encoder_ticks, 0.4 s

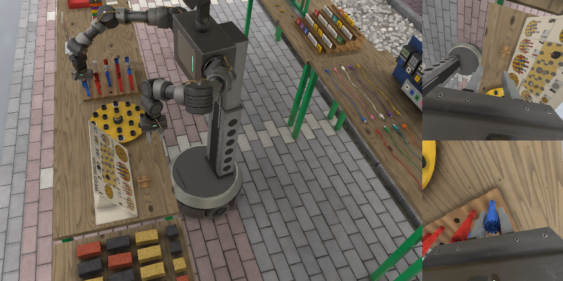R joints 88 35 -124 61 -57 14 56, 603 -429 893, 0 0 -100, 91 -42 0, 26. L joints 130 45 -128 129 -67 16 -113, 420 320 1123, 0 0 -100, 98 -19 0, 42. Torso joints 832. Base. Camera 703 1362 2343, -31 -58 -75, -90 43 4
3051,2450,634,2746,1394,2213,2684,26,3525,2563,592,3515,1282,2233,758,42,832,0,0,2048

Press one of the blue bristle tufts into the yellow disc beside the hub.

3137,2465,669,2896,1316,2178,2780,13,3519,2564,590,3514,1284,2227,756,42,835,0,0,2048
